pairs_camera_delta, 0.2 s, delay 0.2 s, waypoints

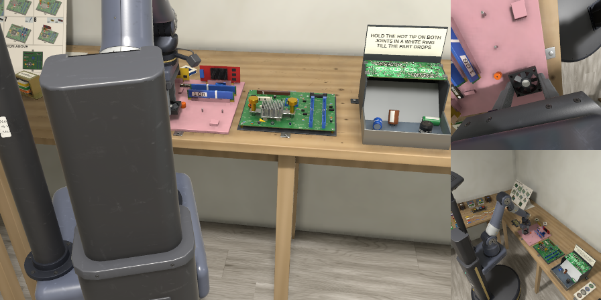R -147 -119 1311, 3 83 55, -12 55 -83, 53. Base. Camera 1469, -3 -83 -55

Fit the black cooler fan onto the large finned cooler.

position x=+109 y=-34 z=-30 rotation rx=+0.0 ry=-0.6 rz=-0.3 grip=-10 | base forward=+0 left=-1 turn_left=+0.0
